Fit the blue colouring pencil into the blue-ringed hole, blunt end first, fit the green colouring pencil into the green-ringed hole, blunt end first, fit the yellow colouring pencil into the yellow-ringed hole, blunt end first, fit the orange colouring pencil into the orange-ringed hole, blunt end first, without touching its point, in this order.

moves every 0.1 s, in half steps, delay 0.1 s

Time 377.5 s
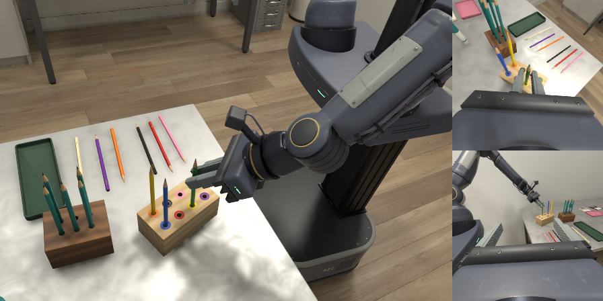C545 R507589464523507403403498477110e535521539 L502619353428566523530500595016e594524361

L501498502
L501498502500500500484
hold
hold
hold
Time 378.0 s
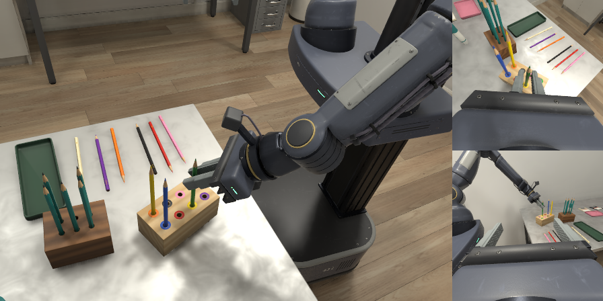C545 R507589464523507403403498477110e535521540 L502620353429566522530500595016e594524361

hold
hold
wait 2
L501480502
L501458502
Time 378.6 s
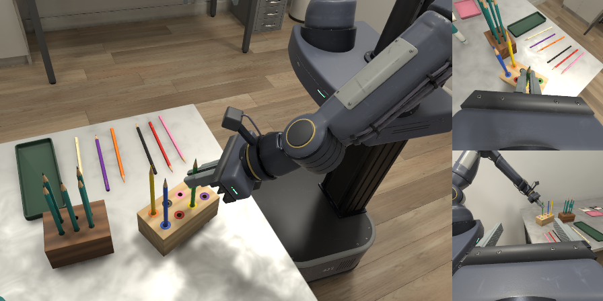C545 R506589464523507403403498477110e535521539 L502620353428566522530500595006e594524361

L503440500
L501432502
L501432504
L500440513
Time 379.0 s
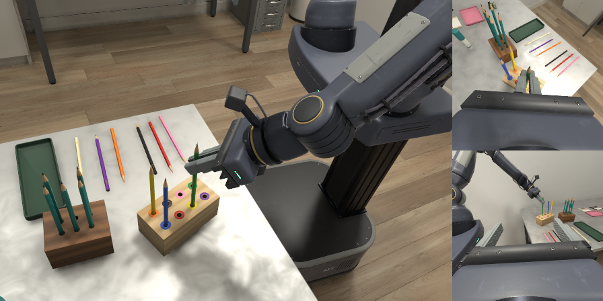C545 R507589464523507403403498477110e535521539 L502609353428566522530500596006e596518366

L501460531
L498482549
L498504552
L498518544
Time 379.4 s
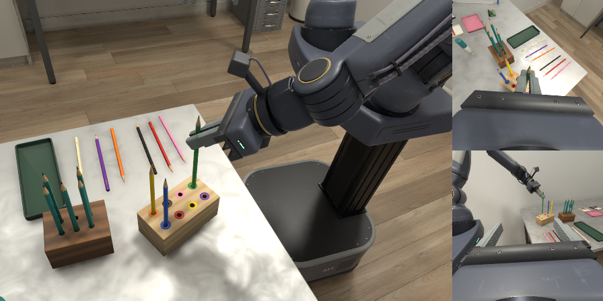C545 R507589464523507403403498477110e535521539 L501601359428566522530500596006e599513371

L500526524
L502528509
L504518502
L503506500
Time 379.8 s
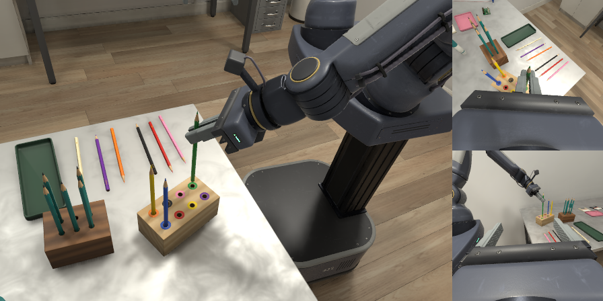C545 R506589464523507403403498477110e535521539 L501605365428566522530500596006e598514370

hold
hold
L501500502
L501504502
L501508502
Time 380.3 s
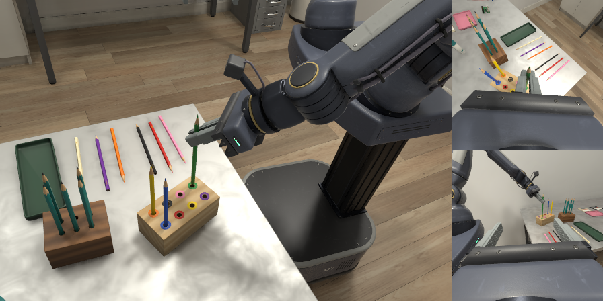C545 R507589464523507403403498477110e535521539 L501606365429566522530500595006e598514370

L503508500
L503510500
L503510500
L501510502
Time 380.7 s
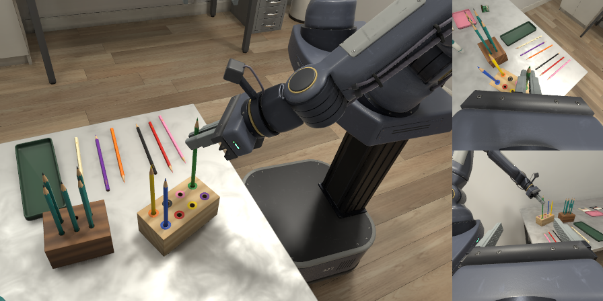C545 R506589464523507403403498477110e535521539 L501608365429566522530500595006e598515369

L501510502
L501510502
L503510500
L503510500
